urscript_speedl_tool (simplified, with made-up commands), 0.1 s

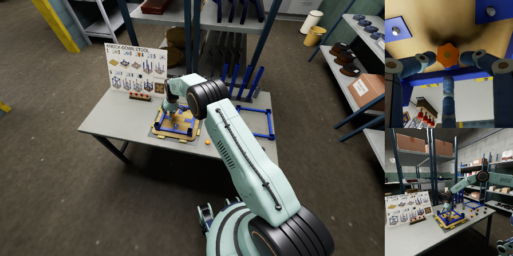R -146 729 582, -20 98 6, -79 -12 -60, 39, tips 0 -28 146, 24 13 145, -24 13 146. Base. Camera 783, 0 84 55, 100 0 0

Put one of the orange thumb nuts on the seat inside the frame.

speedl(in_tool([0.000, 0.000, 0.000, 0.00, 0.00, 0.00]), a=5)
rq_move(176)
set_thumb([0.000, 0.000, 0.000])
set_index([-0.015, -0.004, 0.003])
set_middle([0.000, 0.000, 0.000])
set_base([0.000, 0.000, 0.00])
